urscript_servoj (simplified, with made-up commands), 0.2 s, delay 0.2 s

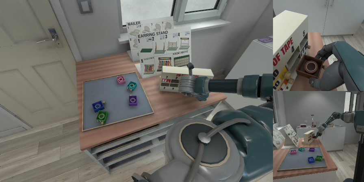R joints 79 122 -113 120 -144 85 -8, 138 -636 893, 26 -42 -87, -84 -54 1, 43, tips 15 19 124, 23 77 125, 6 77 125, -10 42 56, -22 42 51. Torso joints 699. Base. Head -50 48. Camera 101 -67 1419, 43 -51 -74, -77 -64 0
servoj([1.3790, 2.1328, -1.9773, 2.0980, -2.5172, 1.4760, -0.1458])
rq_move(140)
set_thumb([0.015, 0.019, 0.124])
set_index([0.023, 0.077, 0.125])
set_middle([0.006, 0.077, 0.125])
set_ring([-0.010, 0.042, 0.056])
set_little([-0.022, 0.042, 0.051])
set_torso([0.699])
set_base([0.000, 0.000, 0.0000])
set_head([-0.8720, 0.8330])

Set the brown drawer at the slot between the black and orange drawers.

servoj([1.3804, 2.1242, -1.9778, 2.0959, -2.5150, 1.4813, -0.1405])
rq_move(180)
set_thumb([0.016, 0.039, 0.119])
set_index([0.022, 0.066, 0.123])
set_middle([0.005, 0.066, 0.122])
set_ring([-0.011, 0.043, 0.056])
set_little([-0.021, 0.042, 0.051])
set_base([0.000, 0.000, 0.0002])
